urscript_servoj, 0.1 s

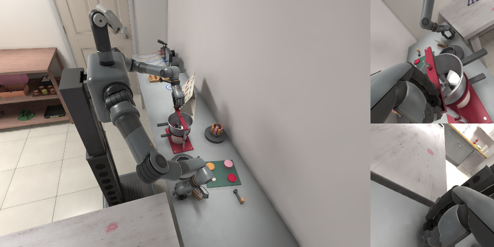R joints 17 74 -57 94 92 -83 -148, 301 -445 25, 0 -1 -100, -96 27 0, 19, tips 17 27 124, 25 61 125, 6 63 125, -13 56 121. L joints 20 55 -33 131 74 -69 -22, 429 94 244, -2 0 -100, -18 98 0, 19, tips 17 -28 123, 25 -62 125, 6 -64 124, -14 -58 121. Torso joints 852. Base. Camera 86 -861 1023, 30 67 -68, 94 -34 8
servoj([0.2971, 1.2866, -0.9907, 1.6323, 1.6026, -1.4521, -2.5757]) # right
rq_move(204) # right
set_thumb([0.017, 0.027, 0.124]) # right
set_index([0.025, 0.061, 0.125]) # right
set_middle([0.006, 0.063, 0.125]) # right
set_ring([-0.013, 0.056, 0.121]) # right
servoj([0.3446, 0.9649, -0.5717, 2.2865, 1.2840, -1.2065, -0.3824]) # left
rq_move(205) # left
set_thumb([0.017, -0.028, 0.123]) # left
set_index([0.025, -0.062, 0.125]) # left
set_middle([0.006, -0.064, 0.124]) # left
set_ring([-0.014, -0.058, 0.121]) # left
set_torso([0.852])
set_base([0.000, 0.000, 0.0000])

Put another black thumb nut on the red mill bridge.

servoj([0.3197, 1.3398, -1.0079, 1.6852, 1.6406, -1.4504, -2.5612]) # right
rq_move(244) # right
set_thumb([0.018, 0.036, 0.122]) # right
set_index([0.025, 0.057, 0.123]) # right
set_middle([0.006, 0.059, 0.123]) # right
servoj([0.3446, 0.9644, -0.5726, 2.2849, 1.2833, -1.2056, -0.3834]) # left
rq_move(244) # left
set_thumb([0.017, -0.040, 0.120]) # left
set_index([0.025, -0.055, 0.123]) # left
set_middle([0.006, -0.058, 0.121]) # left
set_base([0.000, 0.000, 0.0003])
